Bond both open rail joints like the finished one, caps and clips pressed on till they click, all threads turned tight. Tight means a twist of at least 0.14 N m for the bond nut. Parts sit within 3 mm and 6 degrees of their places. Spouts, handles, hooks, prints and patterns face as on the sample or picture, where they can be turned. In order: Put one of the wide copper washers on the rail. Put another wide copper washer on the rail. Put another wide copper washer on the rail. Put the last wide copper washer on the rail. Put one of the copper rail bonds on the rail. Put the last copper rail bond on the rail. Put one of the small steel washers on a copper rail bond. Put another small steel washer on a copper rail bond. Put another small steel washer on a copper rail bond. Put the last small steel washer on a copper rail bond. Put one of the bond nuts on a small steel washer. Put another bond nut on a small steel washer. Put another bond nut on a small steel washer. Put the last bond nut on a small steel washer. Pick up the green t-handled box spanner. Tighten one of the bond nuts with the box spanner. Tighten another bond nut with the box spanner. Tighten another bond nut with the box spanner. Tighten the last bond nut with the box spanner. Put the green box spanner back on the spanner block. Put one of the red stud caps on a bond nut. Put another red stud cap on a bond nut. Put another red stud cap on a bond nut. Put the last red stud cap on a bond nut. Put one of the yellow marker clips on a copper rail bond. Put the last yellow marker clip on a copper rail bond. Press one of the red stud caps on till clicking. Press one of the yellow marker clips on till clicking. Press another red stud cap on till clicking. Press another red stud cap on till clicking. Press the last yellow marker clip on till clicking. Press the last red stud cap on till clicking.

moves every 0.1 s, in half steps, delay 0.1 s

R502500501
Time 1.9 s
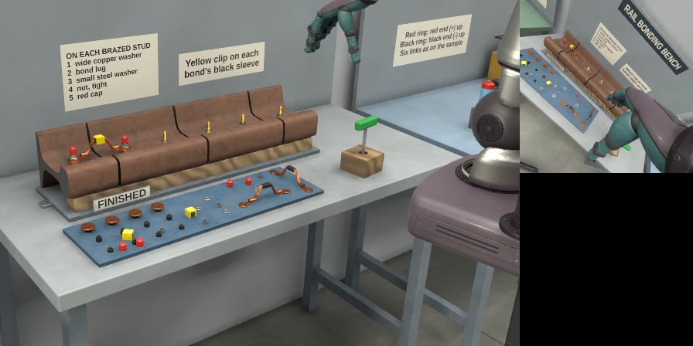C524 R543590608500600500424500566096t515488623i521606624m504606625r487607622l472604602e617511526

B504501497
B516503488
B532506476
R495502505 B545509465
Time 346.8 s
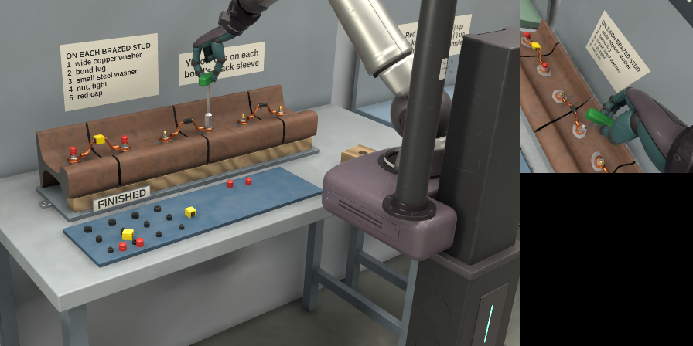C524 R475624671500600501412500547014t514533624i523561625m506562625r490543556l478542551e533538587

R504504501500506500500
hold
hold
R504506499498538499500e467510462
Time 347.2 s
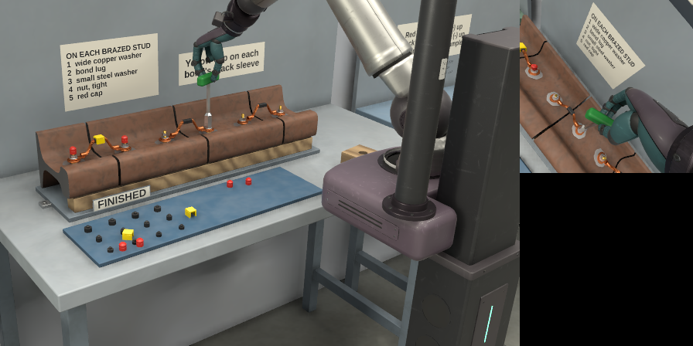C524 R475624672500600501416499554014t514533624i523561625m506562625r490543556l478542551e532537585

R504506499498572499500
R502504499500570500500
hold
hold
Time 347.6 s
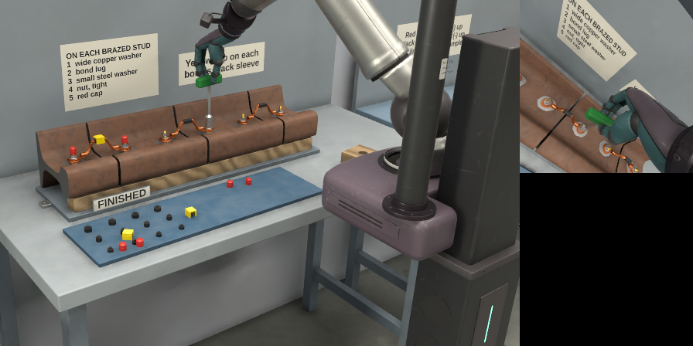C524 R475626671500600500433501575014t514533624i523561625m506562625r490543556l478542551e526540577

hold
R504494501500502500500
hold
hold
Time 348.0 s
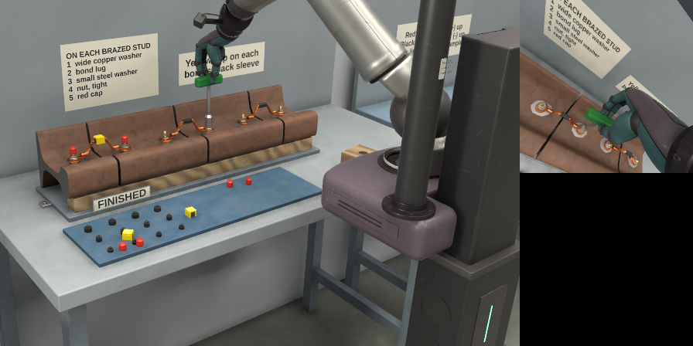C524 R475626672500600500439500579014t514533624i523561625m506562625r490543556l478542551e524541575

hold
R504496499500540500500
R504496499500572500500
R501494498502570501500
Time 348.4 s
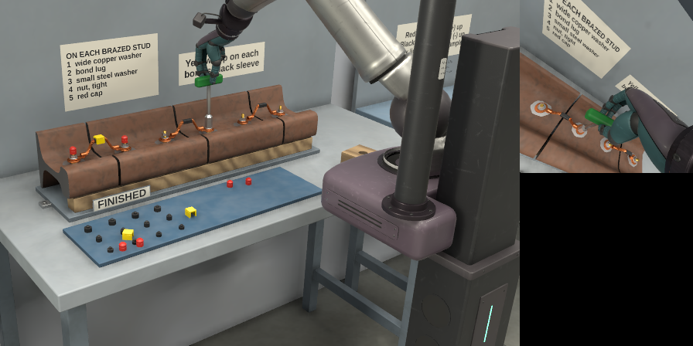C524 R476626672500600500442500582014t514533624i523561625m506563625r490543556l478542551e523541574

hold
hold
Rt507529488i498486495
hold
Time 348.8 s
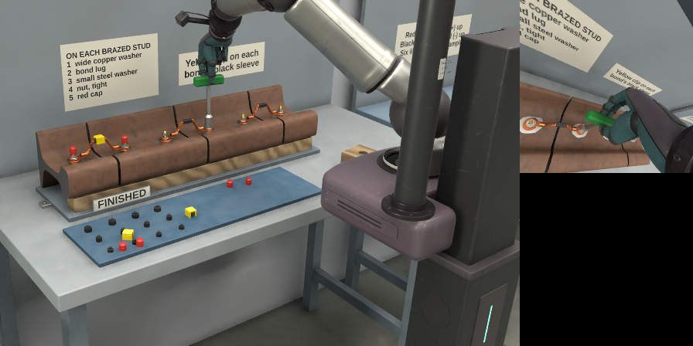C524 R475626672500600500469500595014t512533623i523560625m506563625r490543556l478542551e514549565

hold
R504496499500540500500t507528488i497487495m500485493e456558473
R504496499500572500500t508527489i497488495
R501494498502570501500
